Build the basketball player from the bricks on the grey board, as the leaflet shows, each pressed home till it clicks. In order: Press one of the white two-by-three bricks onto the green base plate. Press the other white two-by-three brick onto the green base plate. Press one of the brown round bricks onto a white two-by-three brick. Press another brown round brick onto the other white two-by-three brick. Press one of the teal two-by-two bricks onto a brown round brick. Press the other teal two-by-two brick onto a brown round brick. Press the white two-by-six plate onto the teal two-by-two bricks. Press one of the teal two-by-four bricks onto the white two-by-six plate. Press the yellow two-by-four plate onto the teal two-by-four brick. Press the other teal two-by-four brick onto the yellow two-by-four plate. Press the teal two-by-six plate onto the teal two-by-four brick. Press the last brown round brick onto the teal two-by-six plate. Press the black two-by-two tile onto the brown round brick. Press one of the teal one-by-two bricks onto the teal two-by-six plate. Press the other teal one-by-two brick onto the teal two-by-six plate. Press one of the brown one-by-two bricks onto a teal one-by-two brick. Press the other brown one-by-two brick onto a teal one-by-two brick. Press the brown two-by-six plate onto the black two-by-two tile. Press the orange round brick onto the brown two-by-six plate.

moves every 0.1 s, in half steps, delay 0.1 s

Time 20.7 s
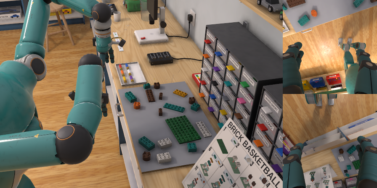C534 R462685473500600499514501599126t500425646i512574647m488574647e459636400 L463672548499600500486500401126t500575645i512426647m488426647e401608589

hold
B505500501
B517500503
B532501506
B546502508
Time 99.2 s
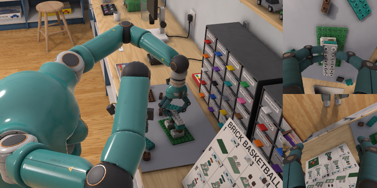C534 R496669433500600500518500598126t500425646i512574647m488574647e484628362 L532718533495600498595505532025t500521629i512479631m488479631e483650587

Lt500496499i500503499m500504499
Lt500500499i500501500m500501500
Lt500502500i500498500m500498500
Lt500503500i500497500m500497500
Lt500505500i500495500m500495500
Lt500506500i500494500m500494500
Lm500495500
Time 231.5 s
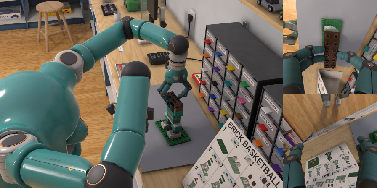C534 R496668433500600500518500598126t500425646i512574647m488574647e484628362 L530694525497600499594503534025t500523630i512481631m488481631e486644583

Lt500507500i500492500m500492500
Lt500504500
hold
hold
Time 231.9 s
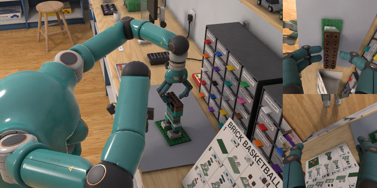C534 R496668433500600500518500598126t500425646i512574647m488574647e484628362 L531695525497600499594503534039t500529630i512474631m488474631e486644583

hold
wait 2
L500496500
L500490500
L500486500
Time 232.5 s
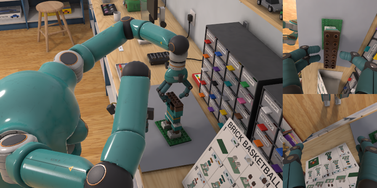C534 R496668433500600500518500598126t500425646i512574647m488574647e484628362 L531694525497600499594503534041t500530630i512472631m488472631e486644583

L500486500
L500490500
L500494500
hold
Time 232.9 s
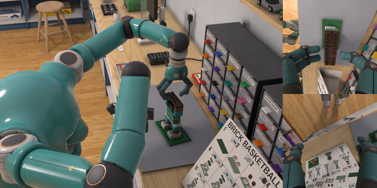C534 R496668433500600500518500598126t500425646i512574647m488574647e484628362 L530692525497600499594503534041t500530630i512472631m488472631e486643583

hold
hold
L501502498t500489500i500509500m500509500
Lt500486500i500512500m500512500
L504502497i500512500m500512500
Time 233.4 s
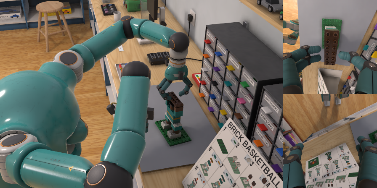C534 R496668433500600500518500598126t500425646i512574647m488574647e484628362 L531691525497600499594503534037t500528630i512473631m488473631e486643583

L504502497501500498500t500498498i500502498m500502498
L502502496t500504500i500503500m500503500
L502502496501500498500t500502500i500503500m500503500
L502502496t500498501
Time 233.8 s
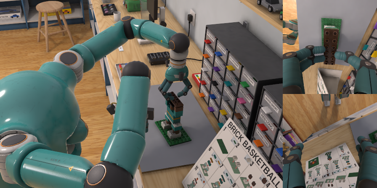C534 R496668433500600500518500598126t500425646i512574647m488574647e484628362 L531692525498600500594503534019t500519629i512482630m488482630e486643583

L502500496t500495500i500502500m500502500
L502500496501500498500t500493497i500505498m500505498
L503502499t500498500i500501500m500501500
L501506498t500498499i500503499m500503499
